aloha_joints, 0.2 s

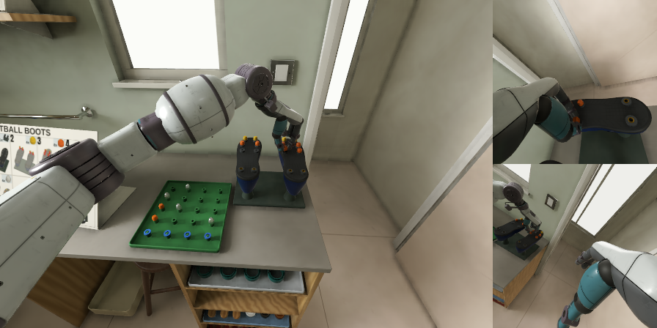R joints 105 82 -17 124 -84 109 -142, 469 -433 469, 0 0 -100, 100 0 0, 119, tips 21 -14 152, 30 130 154, 6 130 155. L joints 109 22 -66 85 78 -70 -3, 824 -99 175, 1 -2 -100, -48 88 -2, 1, tips 21 -43 153, 24 -73 155, 9 -55 79. Torso joints 370. Base. Head 3 36. Camera 243 5 515, 81 4 -59, 5 -100 0
[1.908, 0.378, -1.148, 1.477, 1.363, -1.220, -0.058, 0.01, 0.021, -0.043, 0.153, 0.024, -0.073, 0.155, 0.009, -0.055, 0.079, 1.829, 1.437, -0.297, 2.165, -1.474, 1.908, -2.472, 1.00, 0.021, -0.014, 0.152, 0.030, 0.130, 0.154, 0.006, 0.130, 0.155, 0.370, 0.000, 0.000, 0.000, 0.053, 0.628]

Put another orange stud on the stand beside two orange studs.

[1.903, 0.378, -1.150, 1.477, 1.359, -1.217, -0.059, 0.00, 0.024, -0.057, 0.148, 0.027, -0.057, 0.150, 0.009, -0.055, 0.079, 1.829, 1.437, -0.297, 2.165, -1.474, 1.908, -2.472, 1.00, 0.021, -0.014, 0.152, 0.030, 0.130, 0.154, 0.006, 0.130, 0.155, 0.370, 0.000, 0.000, 0.000, 0.053, 0.628]
